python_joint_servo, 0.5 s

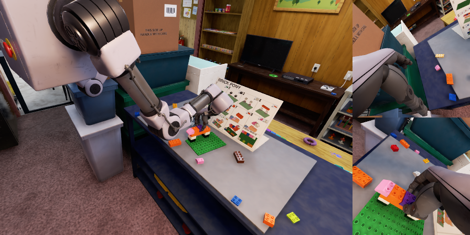R joints 23 7 78 42 -89 -67, 532 -225 100, -3 1 -100, 36 93 0, 25, tips 15 25 124, 22 65 125, 5 65 125, -12 43 56, -28 40 51. L joints 20 2 131 2 -114 1, 470 275 352, 0 0 -100, -100 0 0, 96, tips 15 12 123, 26 -105 124, 5 -106 125, -16 -106 122, -40 -102 103. Torso joints 700. Base. Camera -163 -605 642, 66 52 -53, 65 -76 5
right.servo_j([0.394, 0.129, 1.370, 0.734, -1.545, -1.162])
right.gripper.move(0.025)
right.move_thumb(0.015, 0.025, 0.124)
right.move_index(0.022, 0.065, 0.125)
right.move_middle(0.005, 0.065, 0.125)
right.move_ring(-0.012, 0.043, 0.056)
right.move_little(-0.028, 0.040, 0.051)
left.servo_j([0.357, 0.026, 2.280, 0.028, -1.990, 0.019])
left.gripper.move(0.096)
left.move_thumb(0.015, 0.012, 0.123)
left.move_index(0.026, -0.105, 0.124)
left.move_middle(0.005, -0.106, 0.125)
left.move_ring(-0.016, -0.106, 0.122)
left.move_little(-0.040, -0.102, 0.103)
torso.move(0.700)
base.move(0.000, 0.000, 0.000)

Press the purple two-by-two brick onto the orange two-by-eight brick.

right.servo_j([0.389, 0.127, 1.370, 0.731, -1.542, -1.164])
right.gripper.move(0.010)
right.move_thumb(0.019, 0.060, 0.110)
right.move_index(0.020, 0.046, 0.119)
right.move_middle(0.005, 0.049, 0.118)
right.move_little(-0.027, 0.040, 0.051)
left.servo_j([0.357, 0.026, 2.281, 0.027, -1.992, 0.019])
